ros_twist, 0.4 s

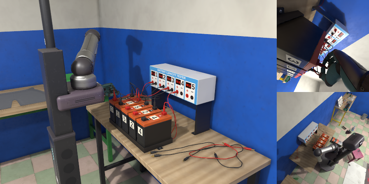R 275 62 1027, -1 -100 -6, 99 -2 10, 0, tips 17 37 105, 19 57 108, 7 45 63, -10 43 55, -22 42 51. Base. Camera -312 -1192 1502, 49 81 -32, 85 -53 -2

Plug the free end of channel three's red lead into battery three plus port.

twist: {linear: {x: 0.000, y: 0.000, z: -0.011}, angular: {x: -0.01, y: -0.03, z: 0.00}}
gripper: {position: 0.000}
thumb: {thumb_x: -0.001, thumb_y: 0.003, thumb_z: -0.007}
index: {index_x: -0.004, index_y: 0.003, index_z: 0.005}
middle: {middle_x: 0.000, middle_y: 0.000, middle_z: 0.000}
ring: {ring_x: 0.000, ring_y: 0.000, ring_z: 0.000}
little: {little_x: 0.000, little_y: 0.000, little_z: 0.000}
cmd_vel: {linear: {x: 0.000, y: 0.000}, angular: {z: 0.000}}
